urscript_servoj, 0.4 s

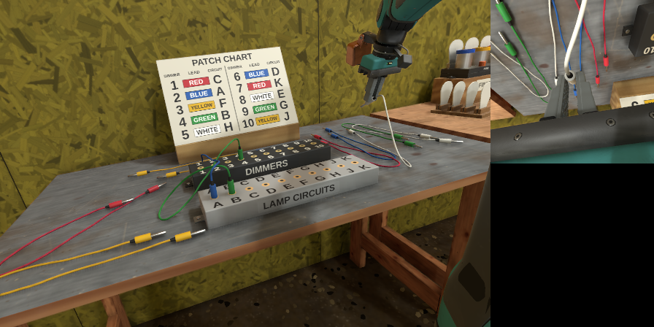R joints 45 -7 106 11 65 -37, 505 -382 164, 32 -7 -94, 19 98 -1, 12. Camera 4 355 312, 81 -46 -36, -53 -84 -11
servoj([0.7773, -0.1258, 1.8492, 0.1946, 1.1330, -0.6424])
rq_move(227)

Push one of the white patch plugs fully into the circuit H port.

servoj([0.6116, -0.1343, 1.8133, 0.0443, 1.4287, -1.0415])
rq_move(255)
